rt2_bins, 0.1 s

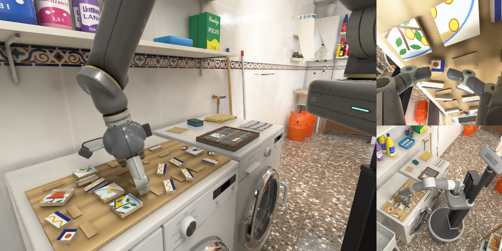R 574 -47 41, -19 -12 -97, 45 -89 3, 27, tips 0 -26 158, 30 123 159, 0 24 160, -30 124 157. Base. Camera 425 402 324, 5 -96 -27, -100 -4 -1

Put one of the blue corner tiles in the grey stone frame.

0 128 128 128 128 128 128 210 128 128 128 128 128 128 128 128 128 128 128 128 128 128 128
